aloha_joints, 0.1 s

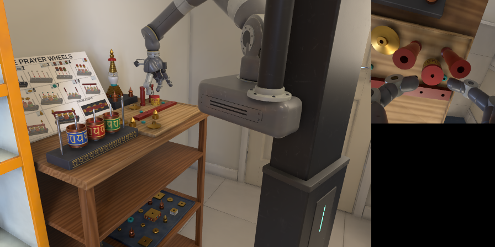R joints 24 59 28 71 -50 66 53, 739 -108 67, 2 -4 -100, 47 -88 4, 46, tips 0 -36 158, 30 125 157, 0 33 161, -30 125 157. Torso joints 832. Base. Camera -381 669 396, 71 -62 -34, -65 -76 2
[0.424, 1.027, 0.495, 1.239, -0.873, 1.155, 0.929, 0.30, 0.000, -0.036, 0.158, 0.030, 0.125, 0.157, 0.000, 0.033, 0.161, -0.030, 0.125, 0.157, 0.832, 0.000, 0.000, 0.000]

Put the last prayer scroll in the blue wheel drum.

[0.422, 1.046, 0.488, 1.236, -0.872, 1.135, 0.937, 0.30, 0.000, -0.036, 0.158, 0.030, 0.124, 0.157, 0.000, 0.034, 0.161, -0.030, 0.125, 0.157, 0.832, 0.000, 0.000, 0.000]
